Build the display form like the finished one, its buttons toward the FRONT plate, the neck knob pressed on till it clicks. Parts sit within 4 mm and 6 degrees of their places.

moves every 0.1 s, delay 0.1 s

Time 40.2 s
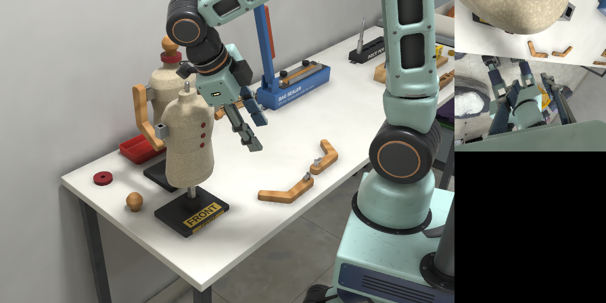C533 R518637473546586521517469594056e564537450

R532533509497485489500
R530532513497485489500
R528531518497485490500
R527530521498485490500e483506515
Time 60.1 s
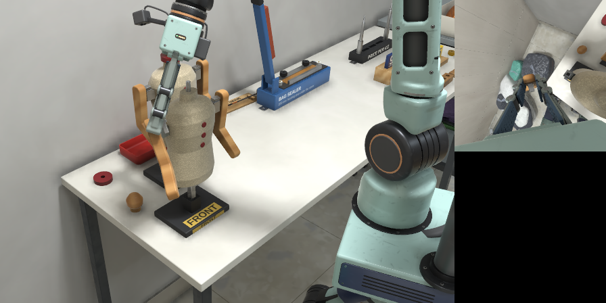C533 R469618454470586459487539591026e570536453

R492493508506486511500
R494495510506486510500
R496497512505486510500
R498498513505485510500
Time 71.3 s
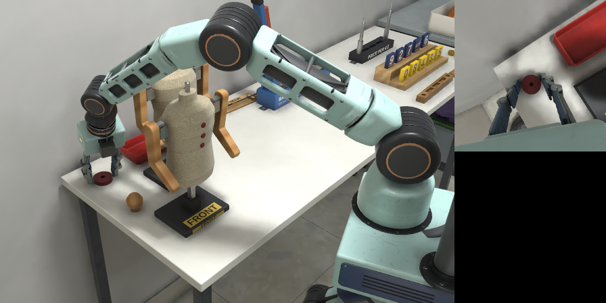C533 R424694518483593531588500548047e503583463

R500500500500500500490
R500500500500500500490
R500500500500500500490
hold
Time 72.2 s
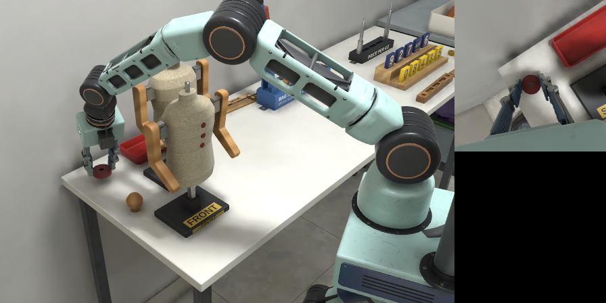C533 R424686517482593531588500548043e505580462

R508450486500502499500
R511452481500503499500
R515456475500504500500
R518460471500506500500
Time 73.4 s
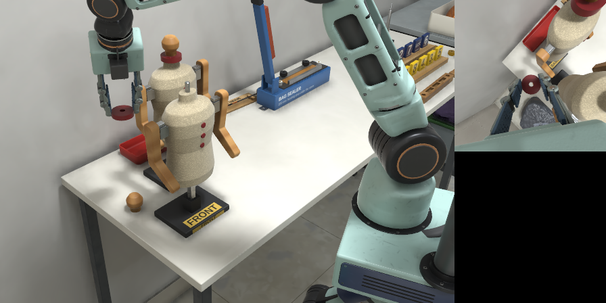C533 R450627492492593535598501520043e538546443

R535462495500507499500
R538463494500506499500
R540466493500506499500
R540469492499506499500
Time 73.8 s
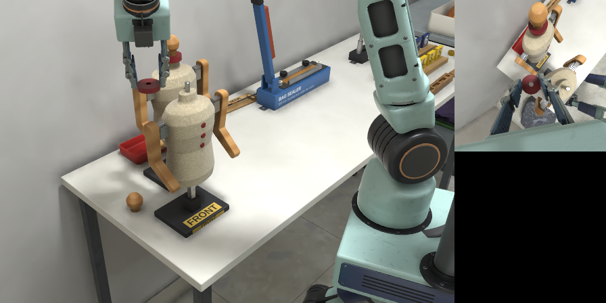C533 R464613490495593536599501513043e550540443

R538475492500505499500
R533485493500503499500
R523497494
R514506497
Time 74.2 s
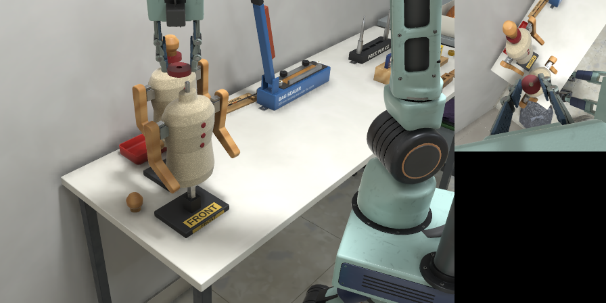C533 R480604487497593536600501507043e566536445

R505507498
hold
hold
hold
R500501501
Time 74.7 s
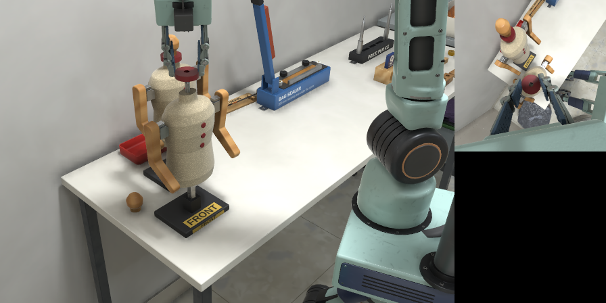C533 R482606486498594535600500507043e570536445

R500502501
R500504501
R500505500
R500505500
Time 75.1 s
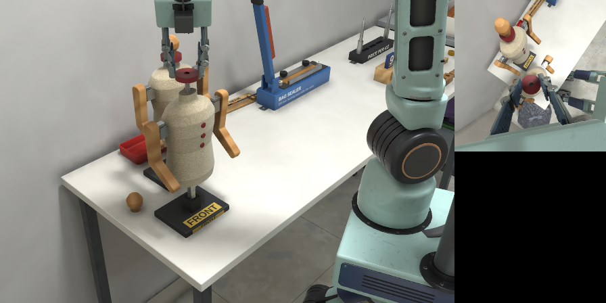C533 R482608486498594535600500507043e570536445

R500505500
R500506500
R500506500
R500505500
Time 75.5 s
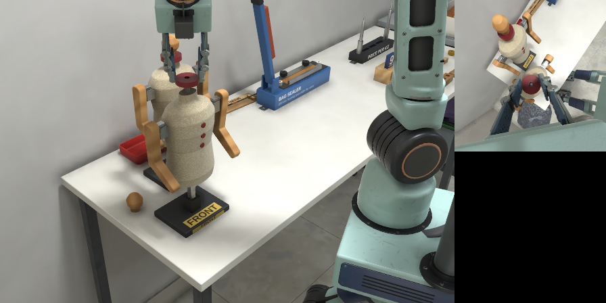C533 R482610486498594535600500507043e569536445

R500505500
R500506500
R500506500
R500505500
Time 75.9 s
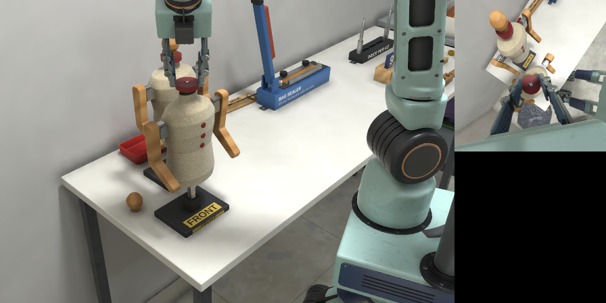C533 R482613486498594535600500507043e569536445

R500505500
R500505500
R500504500
hold
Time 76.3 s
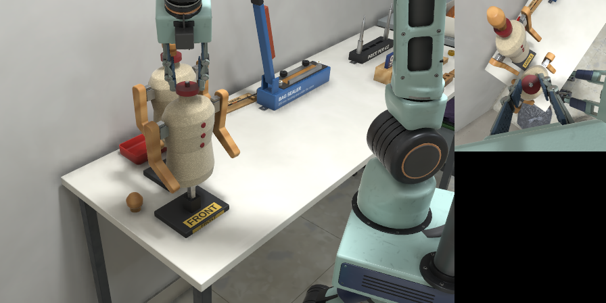C533 R482615486498594535600500507043e569536445

hold
R500500500500500500523
hold
hold
hold
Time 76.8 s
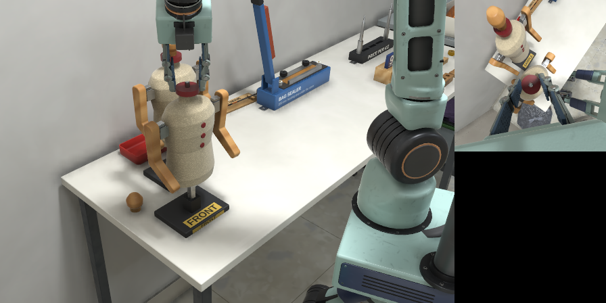C533 R482615486498593535600500507050e569536445

hold
hold
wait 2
R495489498
R487478496501501500500
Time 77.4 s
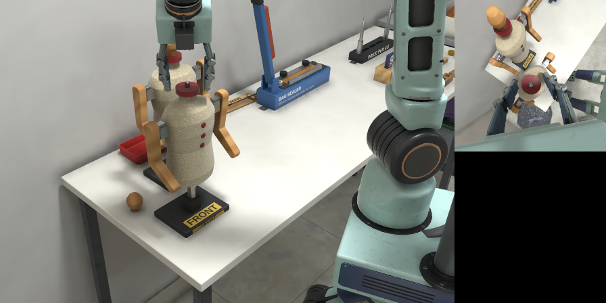C533 R482614486498593535600500507066e568536445

R472478496502503500500
R459486499504505501500
R453501502504505501500
R455516504504505500500
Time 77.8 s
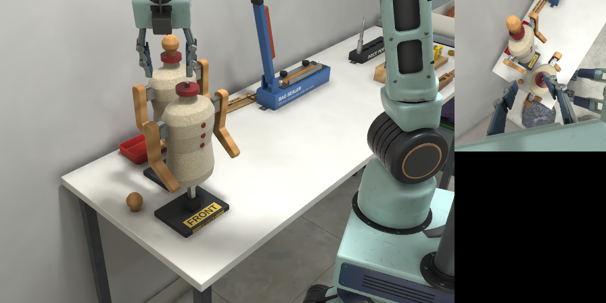C533 R471606485499592538600500503066e558538443

R461530505505505500500
R469540505504504501500
R477545505504503501500
R483547505503503501500
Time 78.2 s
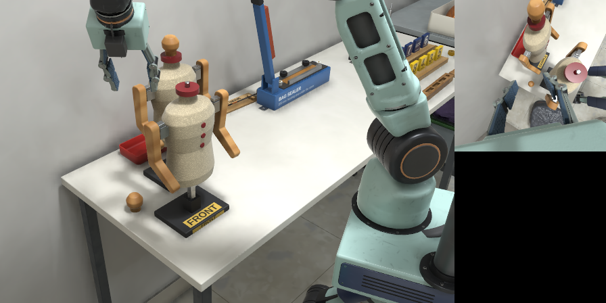C533 R454618487502590544600500495066e538546440

R486550503503503501500
R489550502503503501500
R492551501502503500500
R494550501502503500500
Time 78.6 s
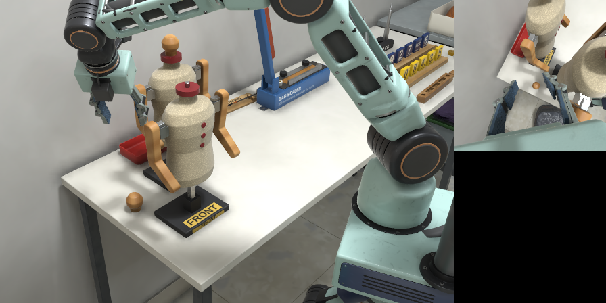C533 R447642489505588548599500489066e524556436

R495551499503503500500
R497550496503504500500
R499550492504505499500
R501547490505505499500
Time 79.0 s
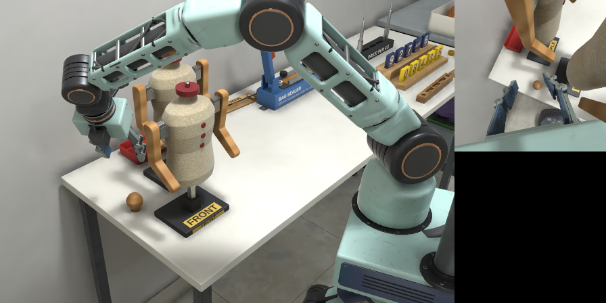C533 R445662488508586551599500484066e516563433

R503543489504504499500
R506536493502503500500
R505526499
R504520502500501500500
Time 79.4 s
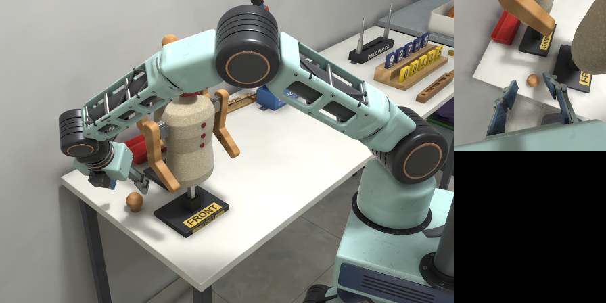C533 R447680484513582555597499477066e508574428

R501510503
R500503501
hold
hold
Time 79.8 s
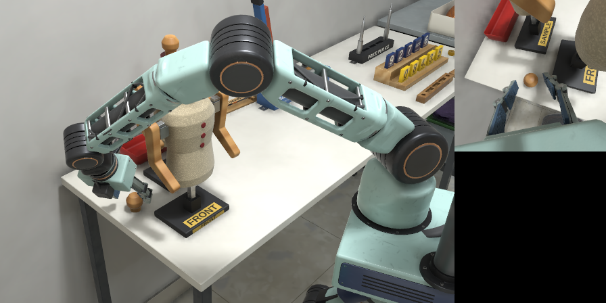C533 R448685485514582555597499476066e507577427

R501508504500499500500
R502515508
R502518509
R502515506
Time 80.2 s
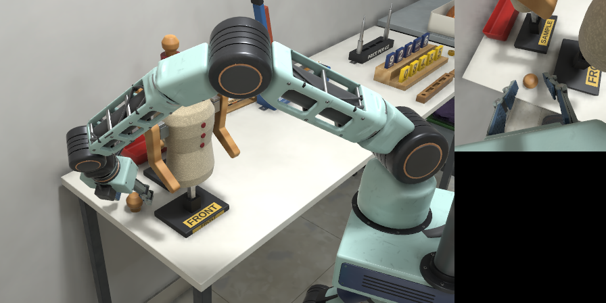C533 R448689487513582555597499477066e506578428

R501509503
hold
hold
R500500500500500500460
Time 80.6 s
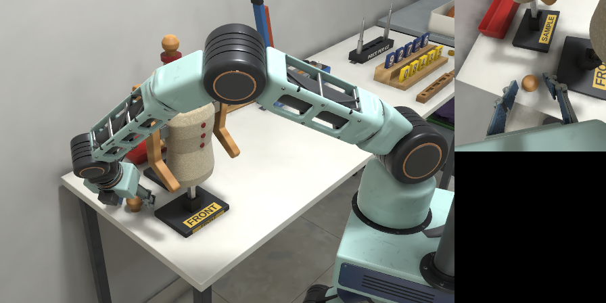C533 R448693488513582555597500477066e504580428

R500500500500500500460
R500500500500500500460
R500500500500500500460
R500500500500500500460
